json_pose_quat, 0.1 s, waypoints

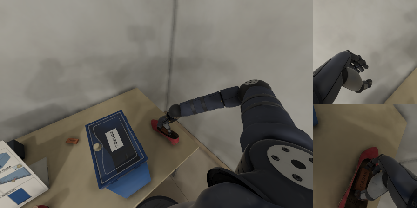R 461 -274 40, -27 -7 -96, 93 24 -28, 45, tips 15 5 124, 15 85 126, 6 45 63, -10 43 56, -22 41 51. L 570 302 453, 62 -17 -77, -74 20 -64, 30, tips 15 -25 125, 21 -70 125, 4 -69 125, -12 -70 121, -28 -72 109. Base. Head -27 45. Camera 122 -37 696, 63 -32 -71, -46 -89 0
{"right": {"position": [0.461, -0.274, 0.040], "rotation": [0.087, -0.609, -0.781, 0.109], "gripper": 0.045, "thumb": [0.015, 0.005, 0.124], "index": [0.015, 0.085, 0.126], "middle": [0.006, 0.045, 0.063], "ring": [-0.010, 0.043, 0.056], "little": [-0.022, 0.041, 0.051]}, "left": {"position": [0.570, 0.302, 0.453], "rotation": [0.208, -0.573, 0.745, -0.272], "gripper": 0.030, "thumb": [0.015, -0.025, 0.125], "index": [0.021, -0.070, 0.125], "middle": [0.004, -0.069, 0.125], "ring": [-0.012, -0.070, 0.121], "little": [-0.028, -0.072, 0.109]}, "base": [0.000, 0.000, 0.000], "head": [-0.475, 0.786]}

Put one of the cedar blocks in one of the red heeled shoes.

{"right": {"position": [0.461, -0.275, 0.040], "rotation": [0.087, -0.615, -0.776, 0.109], "gripper": 0.030, "thumb": [0.015, 0.018, 0.124], "index": [0.016, 0.073, 0.125], "middle": [0.006, 0.045, 0.064], "little": [-0.021, 0.041, 0.051]}, "left": {"position": [0.571, 0.301, 0.453], "rotation": [0.207, -0.572, 0.745, -0.273], "thumb": [0.015, -0.024, 0.124], "index": [0.021, -0.070, 0.126], "little": [-0.028, -0.071, 0.109]}, "base": [0.000, 0.000, -0.001], "head": [-0.473, 0.786]}
